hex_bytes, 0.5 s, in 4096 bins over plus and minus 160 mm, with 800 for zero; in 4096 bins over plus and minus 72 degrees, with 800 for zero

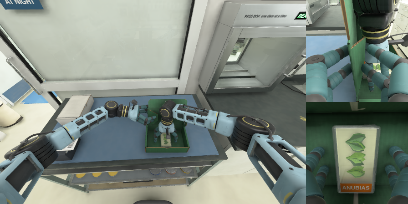R 73 619 322, 0 99 -15, -100 0 0, 102, tips 18 -59 131, 19 59 131, -19 59 132, -19 -59 132. L 0 489 384, 97 24 0, 0 0 -100, 21, tips 19 23 130, 19 -14 129, -19 -13 129, -19 15 130. Base. Head 0 45. Camera 1524, 0 71 71, 100 0 0

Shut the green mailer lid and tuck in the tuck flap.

8008008008008008001748008008008008008008007F07EF8007FF7F37FE80480A800800800FFF80079F7DB80087E7CF8008777D58007807CC800800800800800
